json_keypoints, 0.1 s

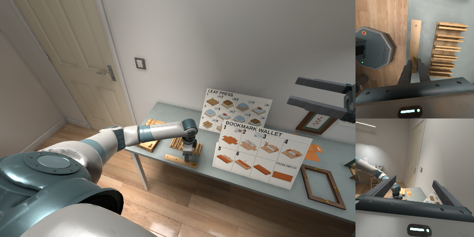R 659 -61 574, 11 99 -10, 99 -11 0, 128. L 546 250 59, 0 1 -100, 89 45 0, 20. Base. Camera 126 44 833, 60 39 -70, 54 -84 0
{"right": {"points": [646.1, -179.9, 586.1, 585.2, -53.3, 574.0, 732.3, -69.0, 574.7]}, "left": {"points": [546.6, 249.8, 179.2, 564.3, 259.5, 59.2, 528.3, 241.4, 59.2]}, "base": [0.0, 0.0, 0.000]}

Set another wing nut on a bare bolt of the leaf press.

{"right": {"points": [645.9, -179.7, 586.0, 585.0, -53.1, 573.9, 732.2, -68.7, 574.7]}, "left": {"points": [546.3, 248.2, 177.8, 564.0, 257.7, 57.8, 528.1, 239.5, 57.8]}}
